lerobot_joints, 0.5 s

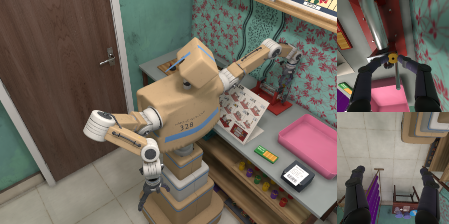R joints -14 134 16 133 -56 27 64, 274 -383 229, 0 0 -100, 0 100 0, 126, tips 0 -74 146, 0 74 147. L joints -16 116 -77 56 10 59 1, 86 795 164, -1 -1 -100, 23 97 -1, 18, tips 0 18 145, 0 -16 145. Torso joints 505. Base. Camera 813 -694 1345, -58 43 -69, 60 80 -2
{"right_j1.pos": -13.5, "right_j2.pos": 133.9, "right_j3.pos": 16.0, "right_j4.pos": 133.1, "right_j5.pos": -56.1, "right_j6.pos": 27.1, "right_j7.pos": 63.7, "right_grip.pos": 100, "right_thumb_x.pos": 0.0, "right_thumb_y.pos": -74.4, "right_thumb_z.pos": 146.1, "right_index_x.pos": 0.0, "right_index_y.pos": 73.6, "right_index_z.pos": 146.7, "left_j1.pos": -16.1, "left_j2.pos": 116.2, "left_j3.pos": -77.0, "left_j4.pos": 56.2, "left_j5.pos": 10.0, "left_j6.pos": 59.0, "left_j7.pos": 1.1, "left_grip.pos": 14, "left_thumb_x.pos": 0.0, "left_thumb_y.pos": 18.1, "left_thumb_z.pos": 144.7, "left_index_x.pos": 0.0, "left_index_y.pos": -16.4, "left_index_z.pos": 145.2, "t1.pos": 505.1, "forward.pos": 0.0, "left.pos": 0.0, "turn_left.pos": 0.0}

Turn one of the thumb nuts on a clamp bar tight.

{"right_j1.pos": -13.6, "right_j2.pos": 133.9, "right_j3.pos": 16.0, "right_j4.pos": 133.1, "right_j5.pos": -56.1, "right_j6.pos": 27.1, "right_j7.pos": 63.7, "right_grip.pos": 100, "right_thumb_x.pos": 0.0, "right_thumb_y.pos": -74.4, "right_thumb_z.pos": 146.1, "right_index_x.pos": 0.0, "right_index_y.pos": 73.6, "right_index_z.pos": 146.8, "left_j1.pos": -21.1, "left_j2.pos": 115.8, "left_j3.pos": -81.7, "left_j4.pos": 54.5, "left_j5.pos": 27.3, "left_j6.pos": 57.2, "left_j7.pos": -27.8, "left_grip.pos": 2, "left_thumb_x.pos": 0.0, "left_thumb_y.pos": -7.0, "left_thumb_z.pos": 132.6, "left_index_x.pos": 0.0, "left_index_y.pos": 19.4, "left_index_z.pos": 125.2, "t1.pos": 505.2, "forward.pos": 0.2, "left.pos": 0.0, "turn_left.pos": 0.0}
